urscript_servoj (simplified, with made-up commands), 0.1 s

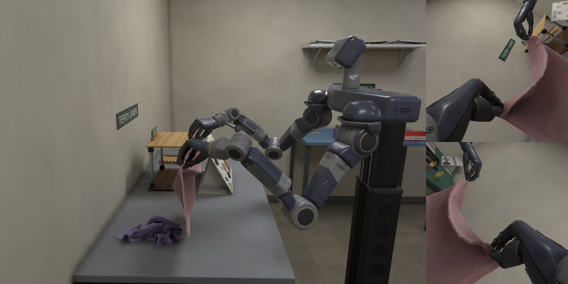R joints 44 52 -43 90 68 -56 -46, 639 -188 1159, 63 17 -75, 45 71 54, 2, tips 16 36 124, 22 53 126, 5 52 126, -13 48 122, -28 49 109. L joints 18 44 -8 91 52 -72 -54, 641 166 1163, 64 -18 -75, -44 71 -54, 0, tips 14 -42 125, 21 -48 125, 4 -54 127, -13 -47 121, -27 -49 109. Torso joints 649. Base. Camera 532 1223 1508, 1 -97 -24, -100 -1 0
right: servoj([0.7639, 0.9136, -0.7469, 1.5696, 1.1926, -0.9769, -0.7972])
right: rq_move(250)
right: set_thumb([0.016, 0.036, 0.124])
right: set_index([0.022, 0.053, 0.126])
right: set_middle([0.005, 0.052, 0.126])
right: set_ring([-0.013, 0.048, 0.122])
right: set_little([-0.028, 0.049, 0.109])
left: servoj([0.3165, 0.7708, -0.1437, 1.5816, 0.9013, -1.2492, -0.9422])
left: rq_move(255)
left: set_thumb([0.014, -0.042, 0.125])
left: set_index([0.021, -0.048, 0.125])
left: set_middle([0.004, -0.054, 0.127])
left: set_ring([-0.013, -0.047, 0.121])
left: set_little([-0.027, -0.049, 0.109])
set_torso([0.649])
set_base([0.000, 0.000, 0.0000])

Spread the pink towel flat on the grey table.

right: servoj([0.7649, 0.8801, -0.7603, 1.5494, 1.1887, -0.9634, -0.8345])
right: rq_move(255)
right: set_thumb([0.017, 0.055, 0.117])
right: set_index([0.020, 0.039, 0.121])
right: set_middle([0.005, 0.044, 0.122])
right: set_ring([-0.012, 0.046, 0.122])
left: servoj([0.2942, 0.7326, -0.1136, 1.5593, 0.8953, -1.2334, -0.9931])
left: set_thumb([0.017, -0.062, 0.117])
left: set_index([0.020, -0.038, 0.121])
left: set_middle([0.004, -0.045, 0.123])
set_torso([0.650])
